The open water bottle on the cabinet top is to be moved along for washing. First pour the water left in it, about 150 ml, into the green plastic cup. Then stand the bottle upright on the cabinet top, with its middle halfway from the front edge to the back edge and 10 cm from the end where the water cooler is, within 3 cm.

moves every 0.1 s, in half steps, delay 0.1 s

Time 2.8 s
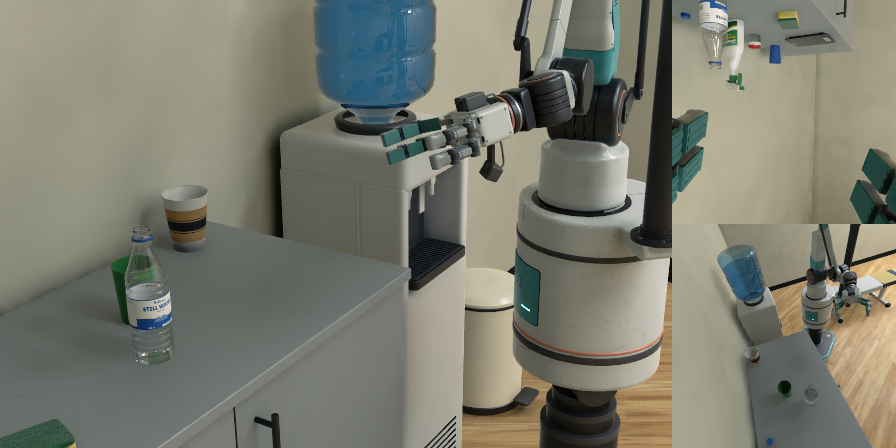C523 R522615589413516453543477412120e610525690

R457510556477512482500
R450510564474514482500
R448512565471514481500
R448512565471516481500
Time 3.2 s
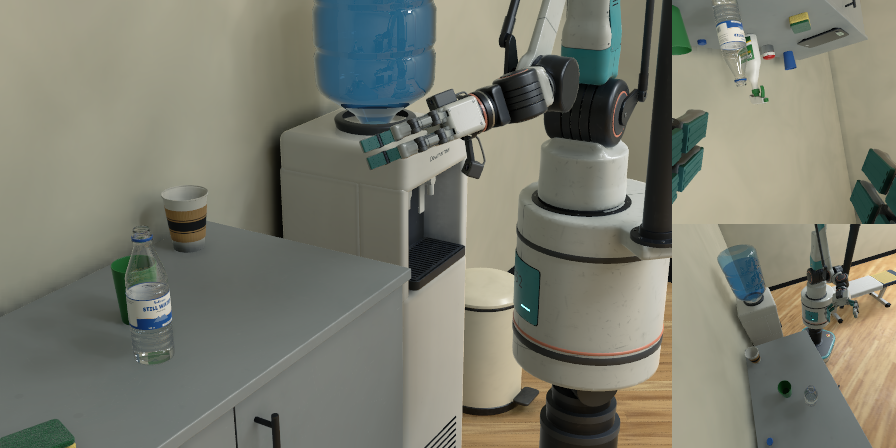C523 R512617601412520458531457415120e612525693

R448512565471516481500
R448512565471516481500
R449512562473518483500
R451512558473518483500
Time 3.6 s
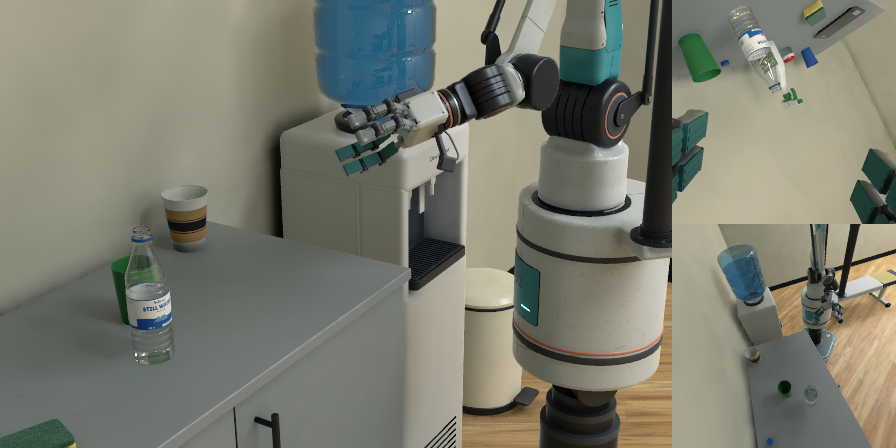C523 R499621615410524463513435425120e612525693

R451512555473516483500
R451514555473518483500
R453514551473518483500
R455512547473518483500
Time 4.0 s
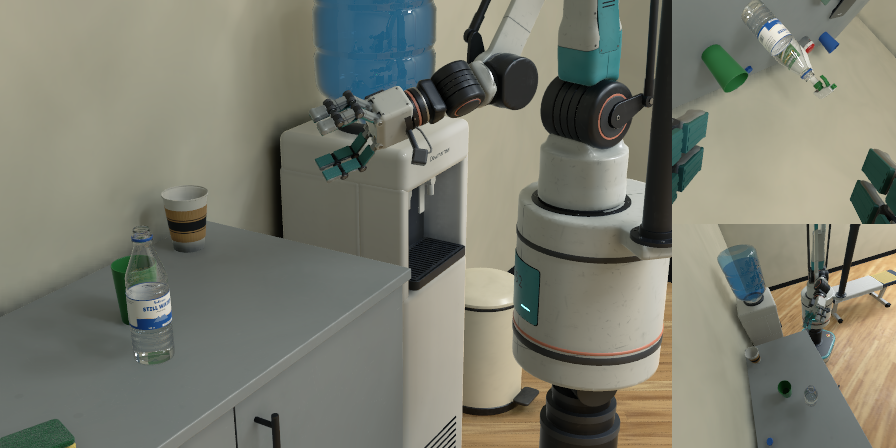C523 R488624626409529469495419441120e609525691

R457512546474518484500
R459514542472520486500
R458514538472520486500
R461514531472518486500
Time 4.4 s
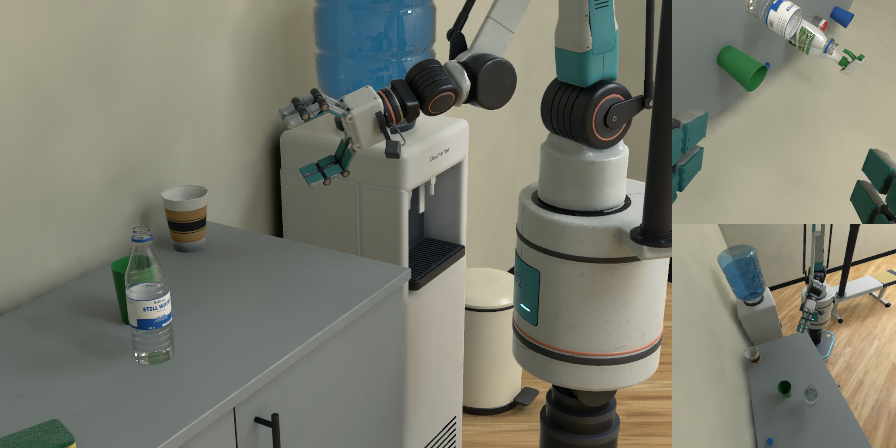C523 R478628636409533475478410462120e604525689

R464514529472520486500
R466514525472520486500
R469512518472520486500
R471514511473520487500
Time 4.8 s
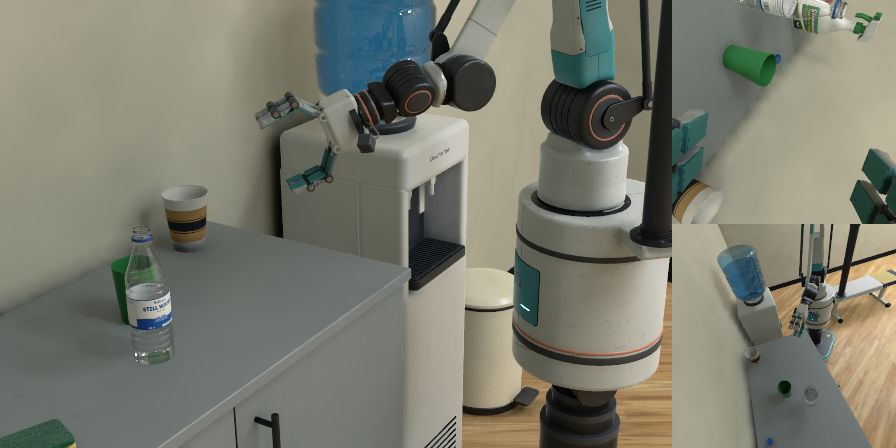C523 R469632641410539480463408487120e597526687

R473514507472520488500
R476514500472520488500
R478514494472522488500
R483514487472522488500
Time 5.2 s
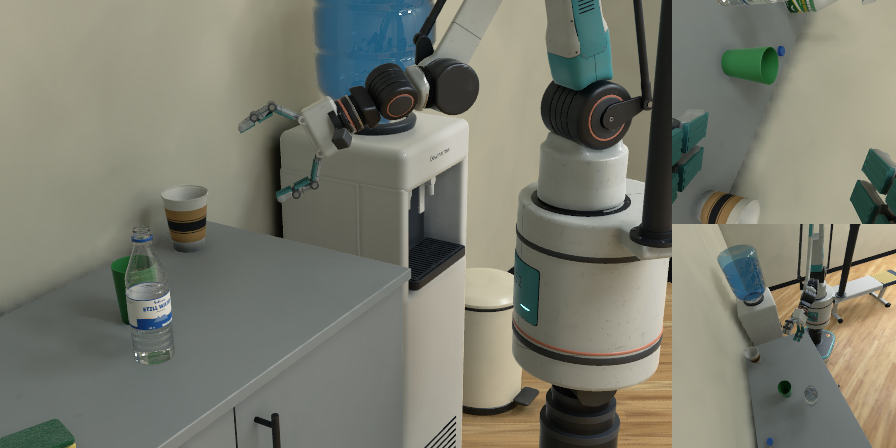C523 R463636642411543485455412514120e591527684

R485514483472520488500
R487514479475522489500
R488514474475522489500
R491512467473522490500
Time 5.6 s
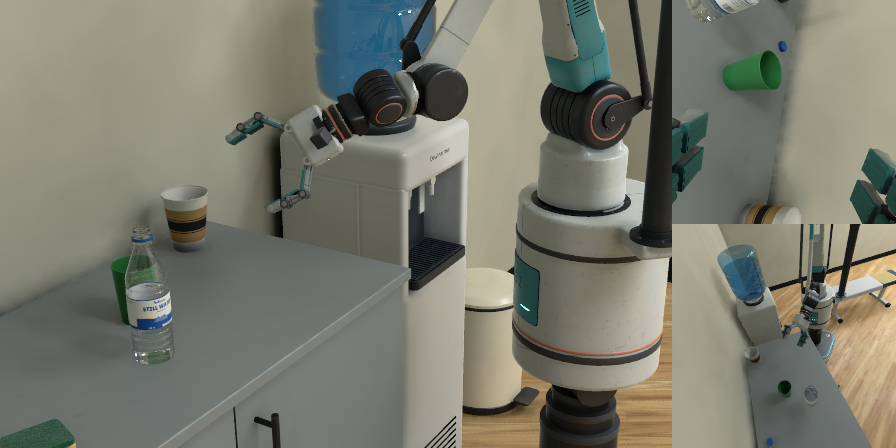C523 R459639637413548490452422540120e586529680

R492512466473522490500
R495512462473522490500
R497512458471522491500
R498514457471524491500
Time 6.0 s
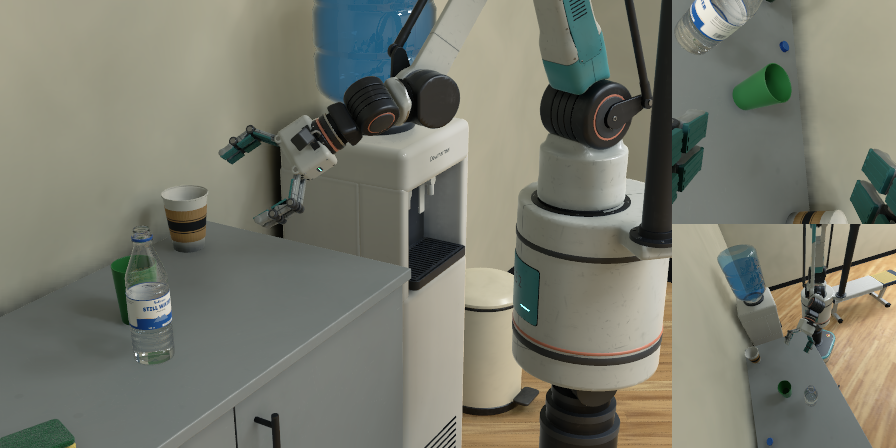C523 R457643628416553495456437563120e582531675

R500512453473524490500
R501512450474524492500
R502512449474524492500
R503512446474524492500
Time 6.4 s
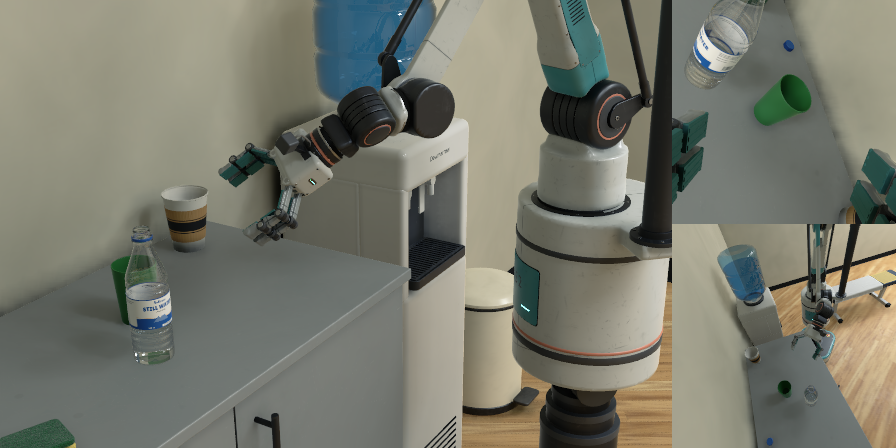C523 R457647617419558499467455583120e578534669

R503512443474524492500
R505512442474524492500
R505512442474526492500
R506512441475526493500
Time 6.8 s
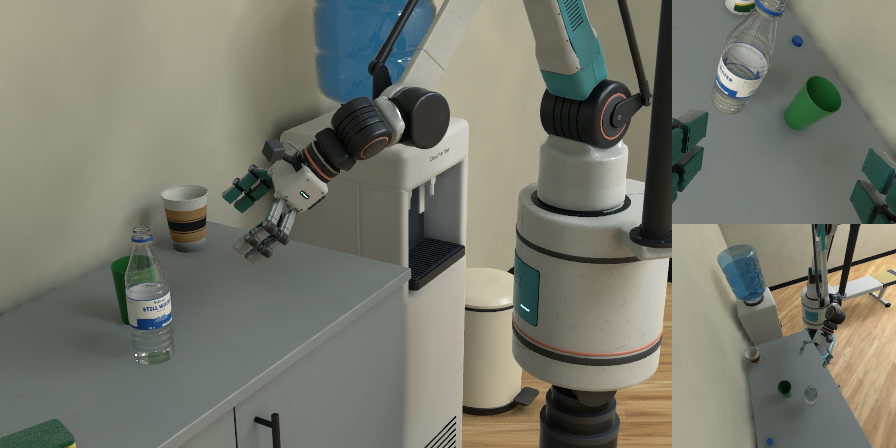C523 R458650603423563503482474595120e575537662

R505510439475524493500
R506510441475524493500
R506510446476524495500
R505506459483518497500
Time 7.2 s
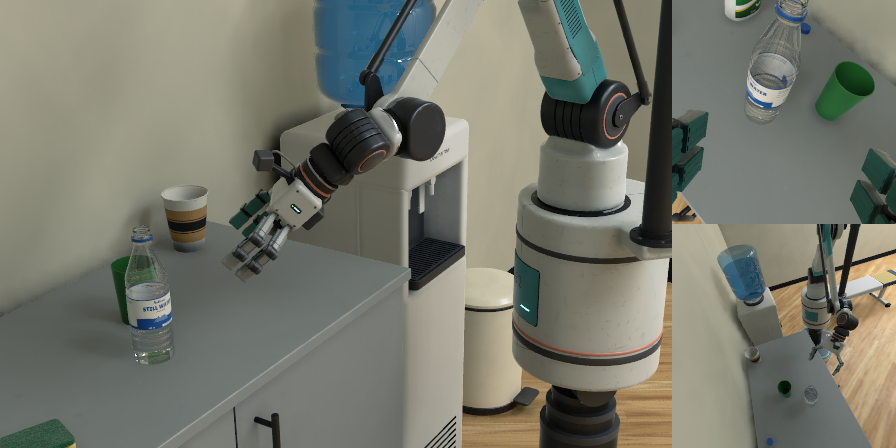C523 R458653590427568505501494600120e572542654

R502502476490510497500
R503498490
R503498500
hold
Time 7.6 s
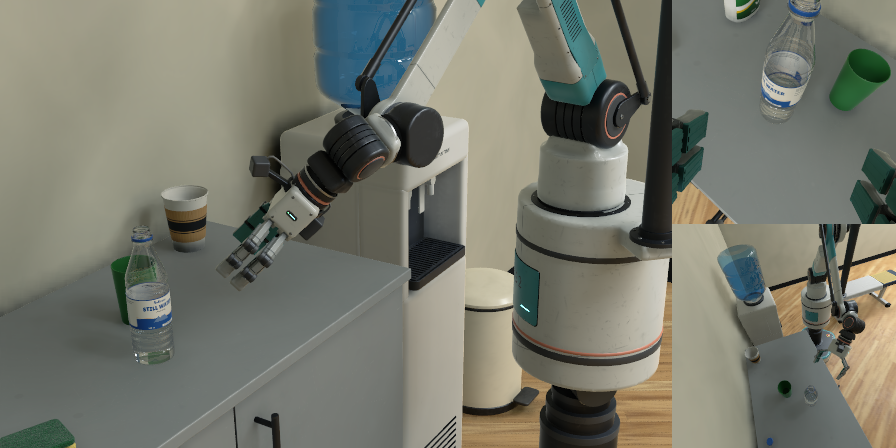C523 R459654584428569506509500600120e570544650

hold
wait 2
R502494503
R502492506
hold
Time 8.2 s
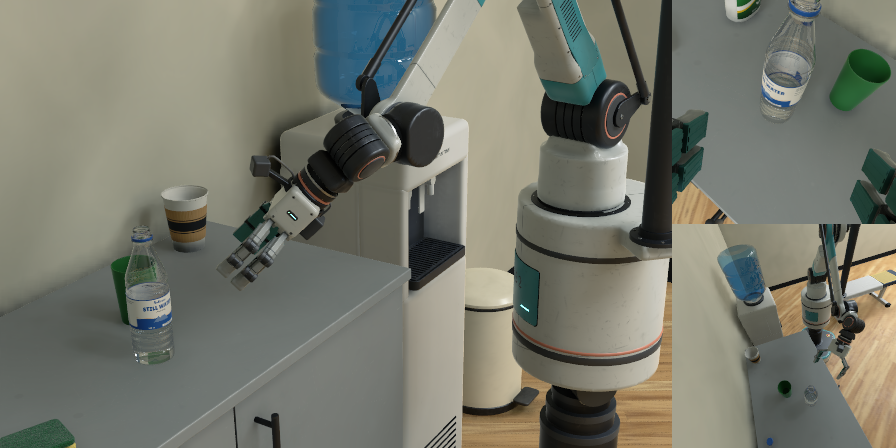C523 R459654585428569506508500600120e570544650

hold
hold
R491502501
R478510501
R458522501500500503500
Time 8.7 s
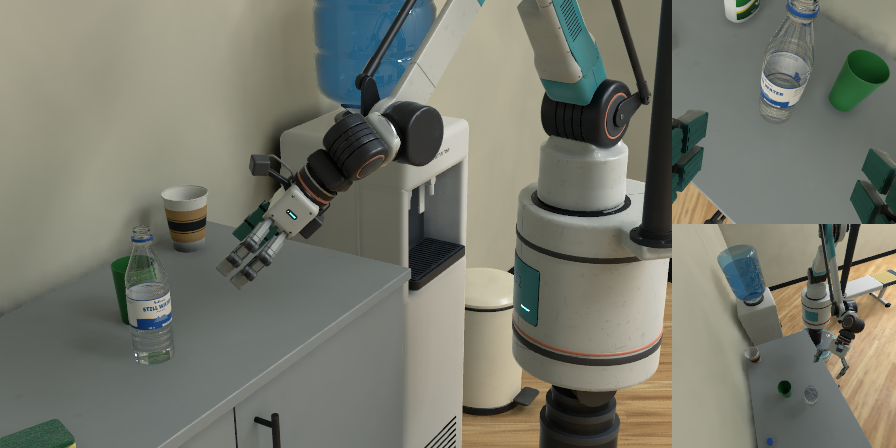C523 R458654585428569506508500600120e570544650

R443530500499500506500
R430536499500500507500
R424538501501500509500
R425536503500500507500
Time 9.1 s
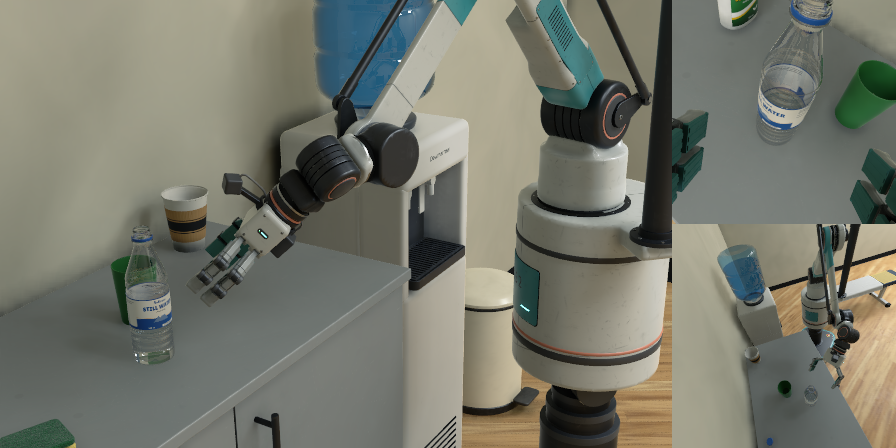C523 R445662584426567506508500600120e561552646

R431534503
R444526504498500501500
R459518505
R474510504
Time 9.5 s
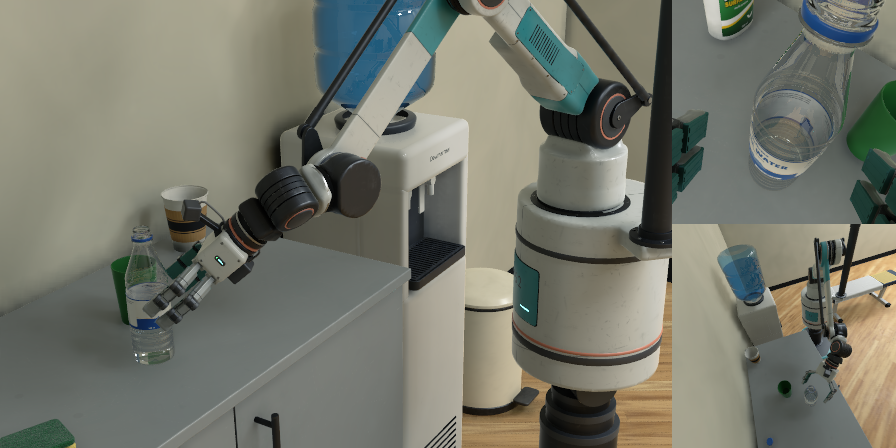C523 R430670584424565507509500600120e551562642

R482506503
hold
hold
R502494503500500500460
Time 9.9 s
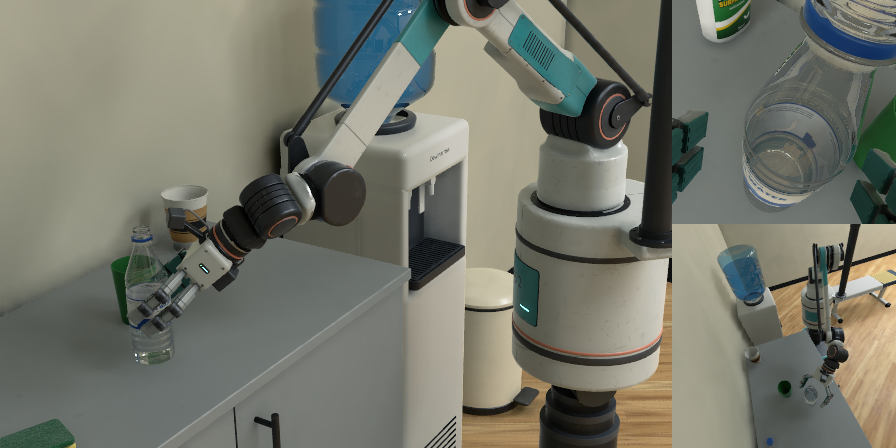C523 R425672585424565506509500600120e548565642

R502496503500500500460
R501496502500500500460
R501496502498500501460
R501496502498500501460
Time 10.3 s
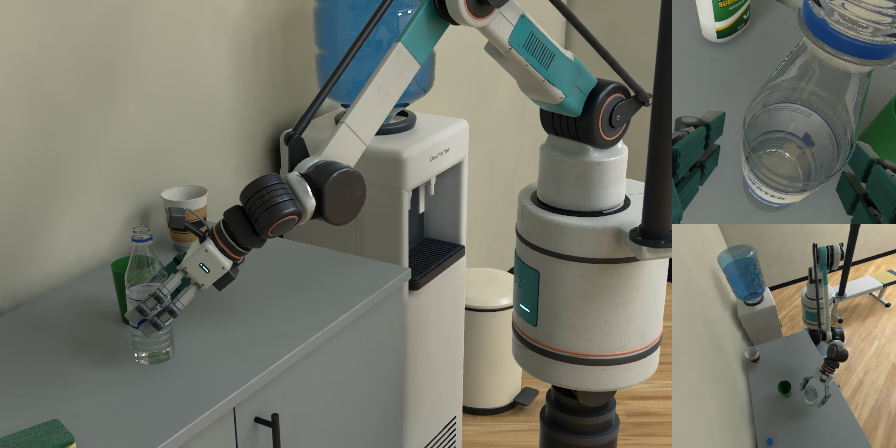C523 R425672585424565507509500600090e548565642

R502496503500500500500
hold
hold
hold
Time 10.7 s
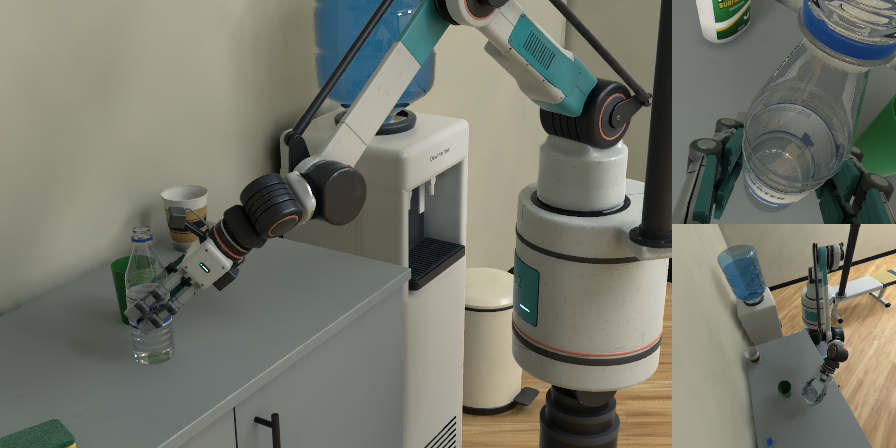C523 R425672585424564506509500600059e548565642

R501498502
hold
hold
R501486502
